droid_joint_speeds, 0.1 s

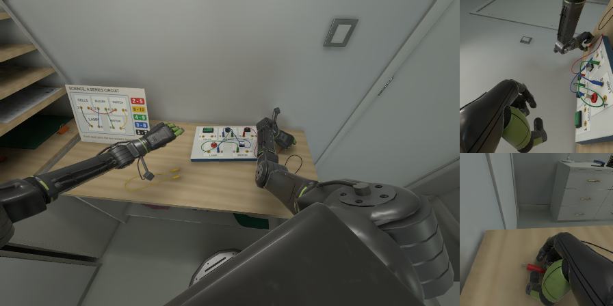R joints 40 10 40 50 -66 -79 130, 464 -608 15, 27 -46 -84, -86 -51 0, 9, tips 18 30 107, 18 64 108, 6 43 75, -10 40 67, -21 39 60. L joints 82 18 -114 65 45 31 5, 614 -80 190, 60 -58 -55, 25 79 -57, 10, tips 18 -29 106, 18 -65 107, 7 -43 74, -10 -40 67, -21 -39 60. Torso joints 436. Base. Head -29 50. Camera 91 -40 641, 56 -31 -77, -49 -87 0

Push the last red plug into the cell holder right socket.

[0.01, 0.05, -0.01, -0.21, 0.00, 0.09, 0.16, 0.90, 0.000, 0.000, 0.000, 0.000, 0.000, 0.000, 0.000, 0.000, 0.000, 0.000, 0.000, 0.000, 0.000, 0.000, 0.000, 0.00, 0.00, 0.00, 0.00, 0.00, 0.00, 0.00, 0.90, 0.000, 0.000, 0.000, 0.000, 0.000, 0.000, 0.000, 0.000, 0.000, 0.000, 0.000, 0.000, 0.000, 0.000, 0.000, 0.000, 0.000, 0.000, 0.00, 0.00, 0.00]
